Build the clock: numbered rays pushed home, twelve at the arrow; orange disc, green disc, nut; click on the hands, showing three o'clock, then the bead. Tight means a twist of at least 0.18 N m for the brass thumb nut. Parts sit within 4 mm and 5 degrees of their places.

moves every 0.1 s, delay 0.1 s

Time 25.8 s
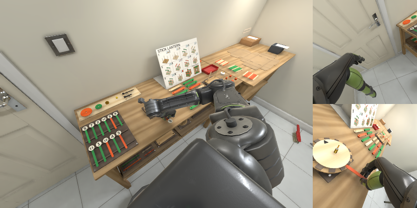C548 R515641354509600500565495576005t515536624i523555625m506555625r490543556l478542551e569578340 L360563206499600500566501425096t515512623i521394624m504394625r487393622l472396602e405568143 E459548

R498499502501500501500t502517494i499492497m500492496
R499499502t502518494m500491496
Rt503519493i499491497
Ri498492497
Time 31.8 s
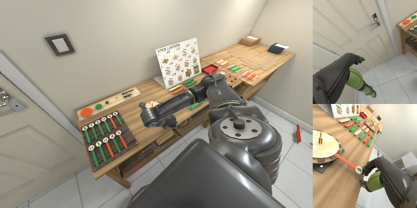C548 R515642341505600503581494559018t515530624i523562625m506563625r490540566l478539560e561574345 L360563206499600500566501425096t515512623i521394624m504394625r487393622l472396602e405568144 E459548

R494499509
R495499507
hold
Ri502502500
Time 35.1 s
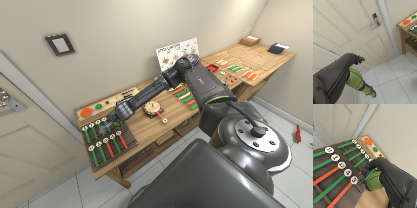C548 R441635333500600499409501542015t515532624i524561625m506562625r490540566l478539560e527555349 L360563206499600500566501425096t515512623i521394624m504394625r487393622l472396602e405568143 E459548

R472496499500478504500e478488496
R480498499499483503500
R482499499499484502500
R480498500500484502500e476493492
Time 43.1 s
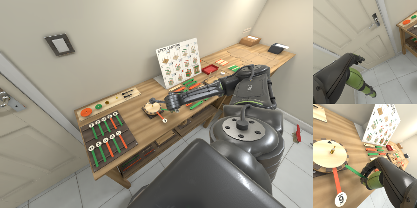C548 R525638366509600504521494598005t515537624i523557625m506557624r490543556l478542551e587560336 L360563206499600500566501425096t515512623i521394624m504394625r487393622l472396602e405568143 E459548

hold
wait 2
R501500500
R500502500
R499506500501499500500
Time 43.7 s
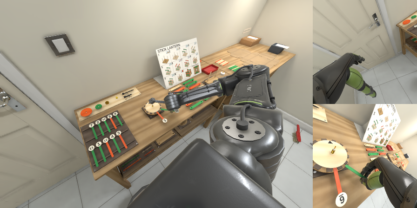C548 R525638366509600504521494598005t515537624i523557625m506557624r490543556l478542551e586560336 L360563206499600500566501425096t515512623i521394624m504394625r487393622l472396602e405568143 E459548

R499508501501498501500
R499507501
R499505500500499500500
R498502500
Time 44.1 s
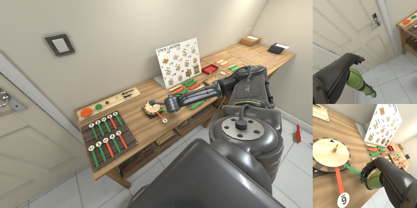C548 R524641366508600505519494598005t515537624i523557625m506557624r490543556l478542551e585561336 L360563206499600500566501425096t515512623i521394624m504394625r487393622l472396602e405568143 E459548

R497500501
R495499503500500501500
R493499503
R494500502
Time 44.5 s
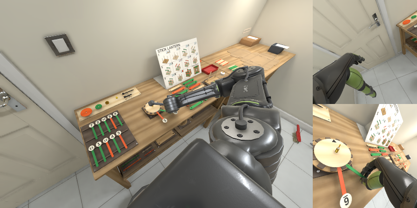C548 R523642367508600505519494598005t515537624i523557625m506556624r490543556l478542551e584562337 L360563206499600500566501425096t515512623i521394624m504394625r487393622l472396602e405568143 E459548

R495500502501500501500
R496499501
hold
hold
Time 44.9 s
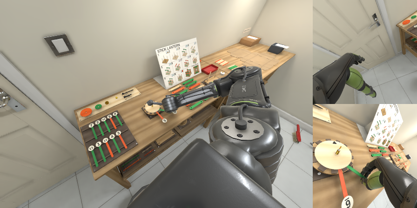C548 R522642367508600505519493598005t514538624i523557625m506557624r490543556l478542551e583562338 L360563206499600500566501425096t515512623i521394624m504394625r487393622l472396602e405568143 E459548

Rt502513495i499493497m500494497
Rt501500500i500499500m500499500
Rt500498500i500502500m500502500
Rt500496500i500504500m500504500
Rt501491500i500509500m500509500r500499502l500499501
Rt501491500i500509500m500509500r501497503l501497503
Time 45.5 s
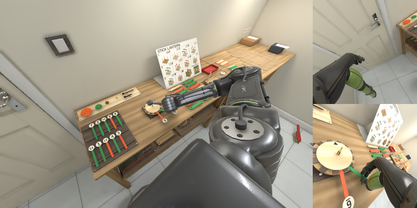C548 R521642367507600506519493598011t514534624i523560625m506560625r490543556l478542551e583562338 L360563206499600500566501425096t515512623i521394624m504394625r487393622l472396602e405568143 E459548

Rt501494500i501505500m500505500r500498506l500499504
Rr500499504l501499503
Rr500500503l501500506
R501499500500499500500r500500502
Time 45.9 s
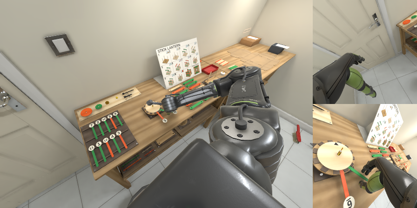C548 R521642367507600506519493598025t515527624i524567625m506567625r490540562l479540556e583562338 L360563206499600500566501425096t515512623i521394624m504394625r487393622l472396602e405568143 E459548

Rr500500502
R501500501500499500500r500500502
R501498501r500500502
R501494500r500500502
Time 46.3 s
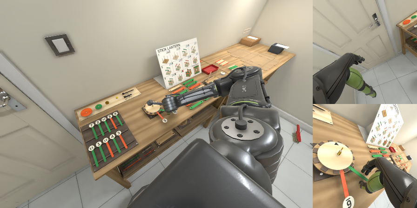C548 R521642368507600506517493598026t515526624i524567625m506567625r490540564l479540559e583562337 L360563206499600500566501425096t515512623i521394624m504394625r487393622l472396602e405568143 E459548

R502490499r500500502
R506490497500501500500
R514493493500503501500
R524497488501506503500
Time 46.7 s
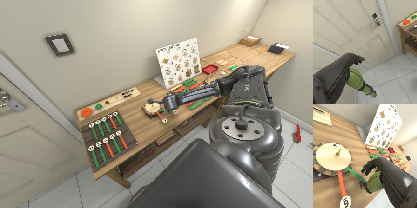C548 R523638367507600506518493598026t515526624i524567625m506567625r490540566l479540559e587560336 L360563206499600500566501425096t515512623i521394624m504394625r487393622l472396602e405568143 E459548

R530499485501507504500t500504500i500497500m500497500
R531500485501507504500
R524503489500506503500t500499500i500501500m500501500
R513509494t501510498i499495499m500496499r500500499l500500499
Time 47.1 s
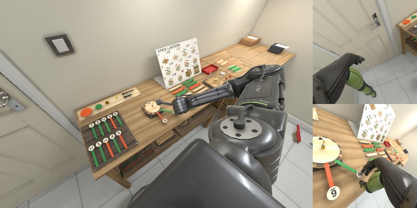C548 R535638361502600507529493596020t515530624i524564625m506564625r490540566l479540559e595556329 L360563206499600500566501425096t515512623i521394624m504394625r487393622l472396602e405568143 E459548

R504511498500501500500t500501500i500499500m501499500r499500500l500499500
R501509500t501514496i499493498m500493498r500500499l500500499
R500506500t500496501i500502501m500501501r500500501l500500501
Rt501511497i499495499m500495499r500500499l500500499
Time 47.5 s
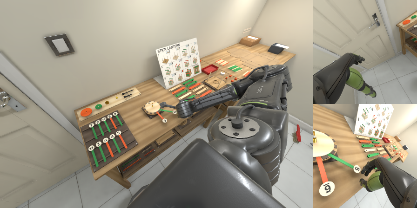C548 R537642360502600506530493595009t516537622i523560624m506561624r490540565l479539559e595557329 L360563206499600500566501425096t515512623i521394624m504394625r487393622l472396602e405568143 E459548

Rt499493502i501503501m500503501r500500501l500500501
Rm500502501
hold
hold
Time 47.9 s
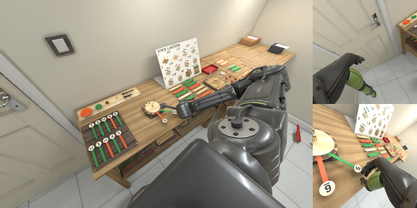C548 R537643360502600506530493595015t515533623i524563625m506563625r490540566l478539560e594557330 L360563206499600500566501425096t515512623i521394624m504394625r487393622l472396602e405568143 E459548

hold
R499499501501501501500t500499501
R498498501
R497499500
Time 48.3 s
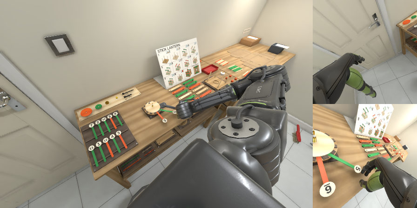C548 R536642360501600507531493595018t514530624i524563625m506563625r490540566l478539560e594557330 L360563206499600500566501425096t515512623i521394624m504394625r487393622l472396602e405568143 E459548

R497499501
R496499501
R495499501
hold
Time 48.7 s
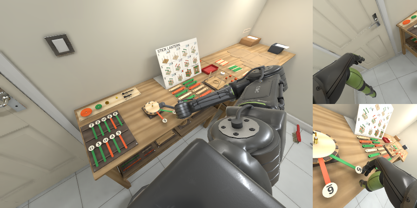C548 R535642360501600507532493595019t514530625i523564625m506563625r490540566l478539560e593558331 L360563206499600500566501425096t515512623i521394624m504394625r487393622l472396602e405568143 E459548

R496500500500501501500
R495500497500502501500
R494499493500503500500
R494499491500503500500i500499501
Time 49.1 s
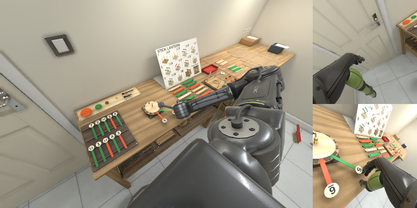C548 R534642359501600507535493593019t514530625i523564625m506563625r490540566l478539560e591559332 L360563206499600500566501425096t515512623i521394624m504394625r487393622l472396602e404568143 E459548

R494500491500504500500
R494500492500504500500
R495500494500503500500i501499500
hold
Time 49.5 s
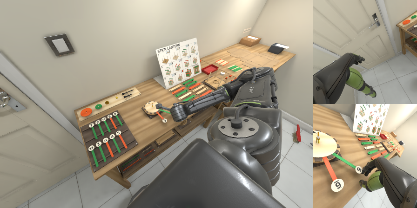C548 R533643356502600507540493591018t514530625i523563626m506563625r490540566l478539560e589561334 L360563206499600500566501425096t515512623i521394624m504394625r487393622l472396602e405568143 E459548

R497500499
R496500500i501501499
R495499501
R493499503e494499505
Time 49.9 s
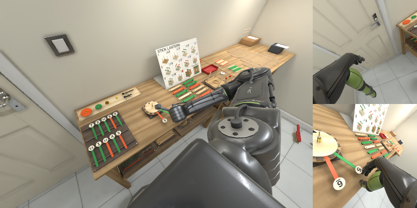C548 R532643355502600507541493591018t514530625i523562625m506563625r490540566l478539560e588562334 L360563206499600500566501425096t515512623i521394624m504394625r487393622l472396602e404568143 E459548

R491499505i501502500
R489499505
R490499504i501502501
R491499504
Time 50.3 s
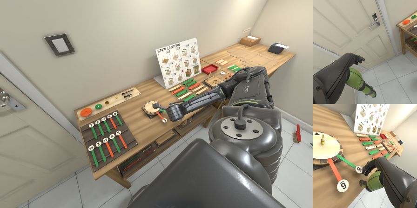C548 R529643356502600507541493591018t514530625i524563625m506563625r490540566l478539560e585562336 L360563206499600500566501425096t515512623i521394624m504394625r487393622l472396602e404568143 E459548

R492499503
R494499503
R494499503
hold
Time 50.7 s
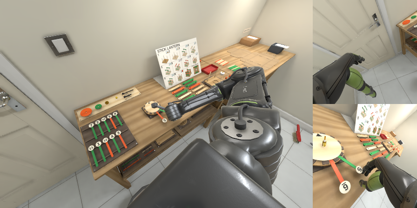C548 R528643357503600507541493591019t514530625i523563626m506563625r490540566l478539560e584562337 L360563206499600500566501425096t515512623i521394624m504394625r487393622l472396602e404568143 E459548

hold
Ri502502501
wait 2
R497499501i503501500
R499499500
R501499499500499501500
R503499499
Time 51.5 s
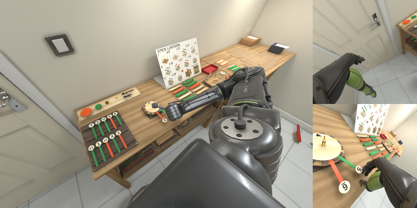C548 R529643357502600507541493591018t514530625i525563626m506563625r490540566l478539560e586562336 L360563206499600500566501425096t515512623i521394624m504394625r487393622l472396602e404568143 E459548

R502497499
R501493500i500501500
R500486500
R498483500500499500500
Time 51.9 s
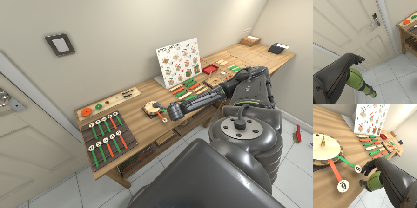C548 R530640356502600507541493591019t514530625i526564626m506563625r490540566l478539560e588560335 L360563206499600500566501425096t515512623i521394624m504394625r487393622l472396602e405568143 E459548

R494486498500495499500i499500500
R489492494499489499500i498499500
R478496490499480500500
R467498486498471500500
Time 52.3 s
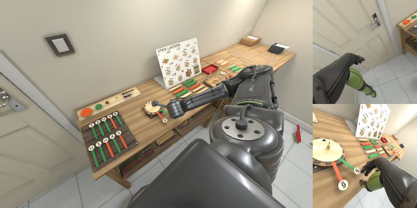C548 R526635355502600507529493595019t514530625i524564626m506563625r490540566l478539560e588559335 L360563206499600500566501425096t515512623i521394624m504394625r487393622l472396602e405568143 E459548

R458500481498462499500
R452499478498456499500
R449499476497454500500
R448499476497453501500e487499509
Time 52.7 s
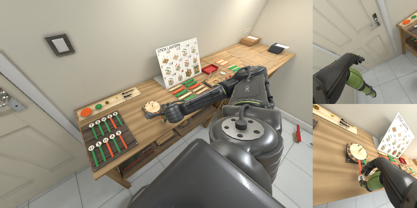C548 R507635346501600504471496595019t514530625i523563626m506563625r490540566l478539560e584562337 L360563206499600500566501425096t515512623i521394624m504394625r487393622l472396602e405568143 E459548

R449499477498453501500
R448499476499452501500
R448499477498453502500
R448499478498454503500e462496517
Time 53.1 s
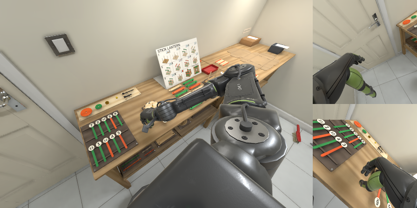C548 R484635334499600501415499552019t514530625i523563626m506563625r490540566l478539560e574562343 L360563206499600500566501425096t515512623i521394624m504394625r487393622l472396602e405568143 E459548

R451498479498456503500e455490518
R454498479499458503500e448481518
R461498483499465503500e445474514
R469498488500472502500e451475509
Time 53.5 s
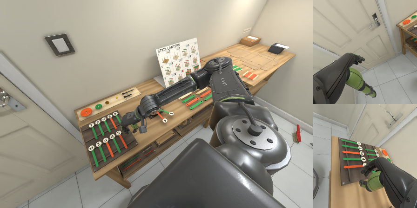C548 R461635323497600498401496484019t514530625i523563626m506563625r490540566l478539560e552554350 L360563206500600500566500425096t515512623i521394624m504394625r487393622l472396602e405568143 E459548

R473498491500477502500e462489504
R475501491500478502500e472508501
R477504490500478502500e476520499
R481507490500481502500
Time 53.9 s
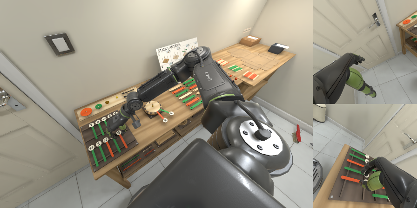C548 R451635320496600496411495455019t514530625i523563626m506563625r490540566l478539560e537556351 L361563206499600500566501425096t515512623i521394624m504394625r487393622l472396602e405568143 E459548

R489507493500488501500
R496504497500495501500
R500501499500498501500
hold
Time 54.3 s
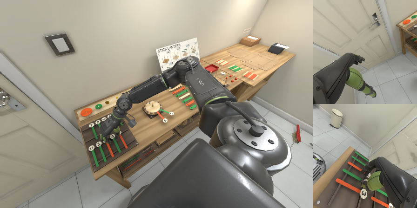C548 R446638317495600495419493441019t514530625i523563626m506563625r490540566l478539560e534561350 L361563206500600500566500425096t515512623i521394624m504394625r487393622l472396602e405568143 E459548

hold
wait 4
R502499500
hold
R502499500
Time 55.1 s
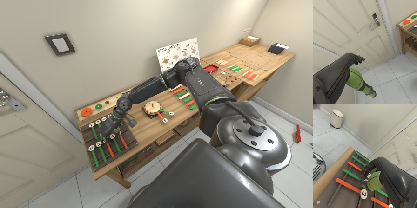C548 R446638317495600495419493441019t514530625i523563626m506563625r490540566l478539560e534561350 L361563206499600500566501425096t515512623i521394624m504394625r487393622l472396602e405568143 E459548

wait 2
R501500500
R501502500
R500507499
R500511500
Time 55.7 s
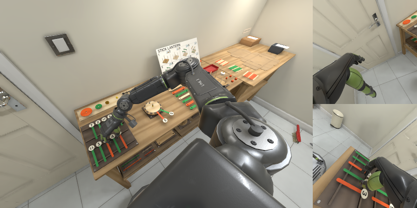C548 R446640317495600495419493441019t514530625i523563626m506563625r490540566l478539560e534562350 L361563206499600500566501425096t515512623i521394624m504394625r487393622l472396602e405568143 E459548

R501513500501500500500
R501513500
R501509500
R501504500
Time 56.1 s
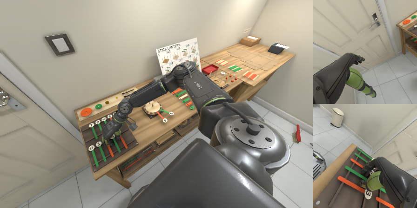C548 R446645317495600496419494441019t515530625i523563626m506563625r490540566l478539560e532565349 L361563206499600500566501425096t515512623i521394624m504394625r487393622l472396602e405568143 E459548

hold
hold
Rt500506500i500494500m500495500
hold
R502503499t500506500i500494500m500495500
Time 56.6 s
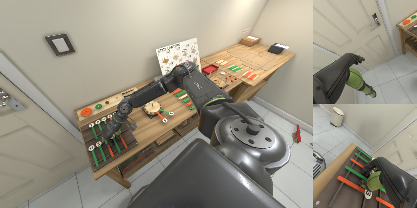C548 R445644317495600496419494441016t515530625i524561626m506561625r490540566l478539560e532565349 L360563206499600500566501425096t515512623i521394624m504394625r487393622l472396602e405568143 E459548

Rt500507498i500497499m500498499r500500499
Rt502520493i499491496m500492496r500500498l501500498
Rt503530487i497486494m499487493r500500497
Rt504534484i497483493m499484492r500500497l501500497
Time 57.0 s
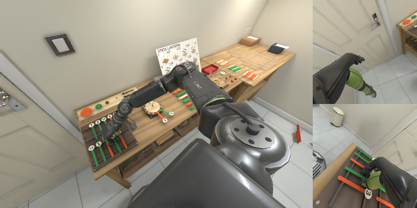C548 R446645317495600496419494441006t515536624i524556625m506557624r490540565l479539559e532565349 L360563206499600500566501425096t515512623i521394624m504394625r487393622l472396602e405568143 E459548

Rt505537481i496481492m499482491r500500497
Rt505536481m499483491r500500497l501500497
Rt505533484i495484493m499484492r500500497
Rt504528487i495487494m502488494r500500497l500500498
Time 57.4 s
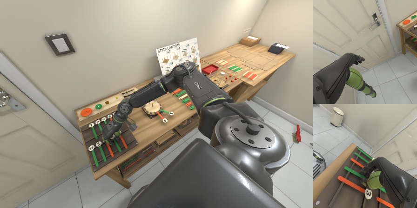C548 R445645317495600496419494441004t515537624i526555625m502556624r490540562l479539556e532565349 L360563206500600500566501425096t515512623i521394624m504394625r487393622l472396602e405568143 E459548

Rt503524490i495489495m502490495r500500497l500500498
Rt503518493i495491496m498492496l500500498
R502501500t502513496i497494498m500494498r500501498l500501498
R502499500t502512497m500495498r500501498
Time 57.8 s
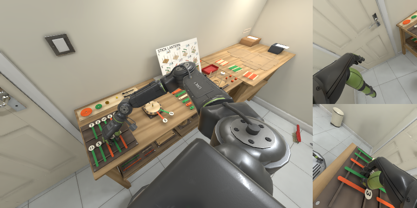C548 R445645317495600496419494441005t515537624i523556625m506557625r490540558l479540553e532565349 L360563206499600500566501425096t515512623i521394624m504394625r487393622l472396602e405568143 E459548

R502492500t502512496m499494497l500501499
R502482500i499492497r500501499l500501499
R504474502500501500500t502511496i499494497e506482503
R508470505500504500500t502512496i499493497r499502499l500501499e510478503
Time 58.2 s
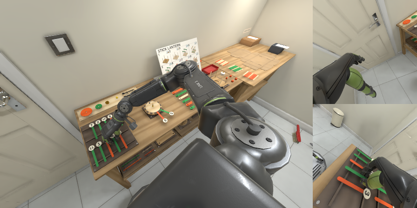C548 R446639317495600496419494442006t515536624i524556625m506557625r490541557l478541551e534561350 L361563206500600500566500425096t515512623i521394624m504394625r487393622l472396602e405568143 E459548

R516474511500510499500t502517494i498492497m500493497e519477503
R526482519500517498500t503523491i498489496m500490495e530476502 Le499500500
R536489528500524498500t503525490i497487495m500489495e539478499
R545494534501529498500e549482495
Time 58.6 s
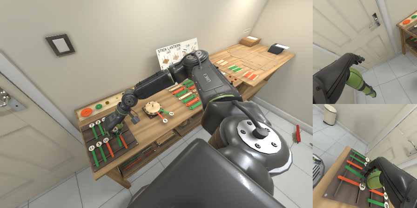C548 R454630324496600498409496458005t516537624i524556625m506556625r490542556l478542551e547550351 L361563206500600500566500425096t515512623i521394624m504394625r487393622l472396602e405568143 E459548

R550499538501533498500t502523491
R551500539501534498500t502522491i498488495m499490495
R550499539502534498500t502520492i499489496m499491496
R552501540502535498500t502518493i499490496m499492496
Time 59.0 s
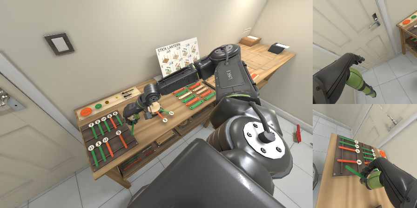C548 R475629341499600501400499506005t515537624i523556625m507556625r490542556l478542551e572550344 L360562206499600500566501425096t515512623i521394624m504394625r487393622l472396602e405567143 E459548

R551501540502534499500t501517494e542504477
R551500541503535499500t501516494i498491496m499493496
R550500540503535499500i499492497m499493497
R551501541503535499500
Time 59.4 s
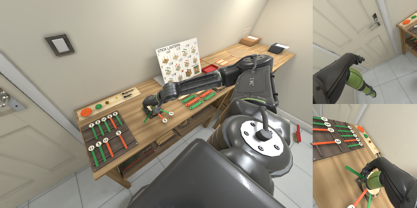C548 R500631362501600505421498561005t515536624i523556625m506556625r490542556l478542551e589553334 L360563206499600500566501425096t515512623i521394624m504394625r487393622l472396602e405568143 E459548

R550501540504533500500t502519493i498491497m500492496
R546503537504531500500
R539508532503527500500i498490496
R528514523502520500500
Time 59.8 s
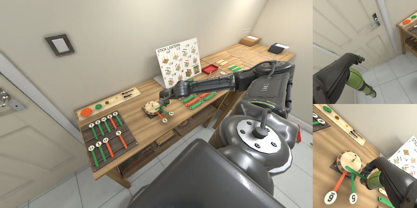C548 R518632377503600508453494588005t515536624i523556625m507556625r490542556l478542551e595553329 L360563206499600500566501425096t515512623i521394624m504394625r487393622l472396602e405568143 E459548

R518515515501513500500
R509510508501506500500t502517494i498492497
R504505503501502499500
hold
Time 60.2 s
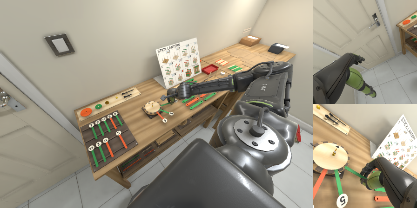C548 R525637383504599509469492595005t515536624i524556625m507556625r490542556l478542551e594554330 L360563206499600500566501425096t515512623i521394624m504394625r487393622l472396602e405568143 E459548

hold
R500499499500500500500
hold
R500500500
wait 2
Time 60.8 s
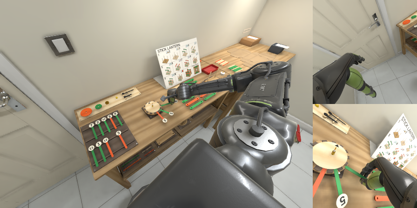C548 R525637383505599509469492595005t515536624i523556625m507556625r490542556l478542551e594554330 L360563206499600500566501425096t515512623i521394624m504394625r487393622l472396602e405568143 E459548

hold
hold
hold
R499499500
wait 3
R500501500
R500502500
